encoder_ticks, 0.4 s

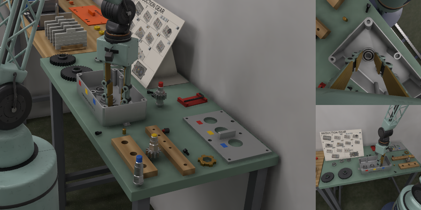R joints 70 17 142 0 21 -20, 184 -412 41, 0 0 -100, 77 64 0, 46. Torso joints 26. Base. Camera -1310 152 869, 80 -39 -46, -41 -91 5
2840,2240,3668,2050,2287,1824,46,26,0,0,2048

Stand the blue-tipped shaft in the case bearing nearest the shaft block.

2840,2235,3666,2050,2294,1823,57,26,0,0,2048
